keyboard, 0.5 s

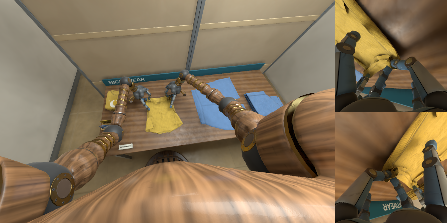R 8 913 627, -44 89 -10, -88 -45 -13, 0, tips 0 -12 176, 123 0 175, 0 7 173, -115 0 177. L -191 912 595, 45 89 4, -88 45 -15, 0, tips 0 11 176, 115 0 177, -1 -8 174, -116 0 177. Base. Camera 970, 0 89 45, 100 0 0

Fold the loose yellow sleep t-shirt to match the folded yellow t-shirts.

R> a6 f11 w32 k3 l5 L> a5 f12 w33 k5 j4
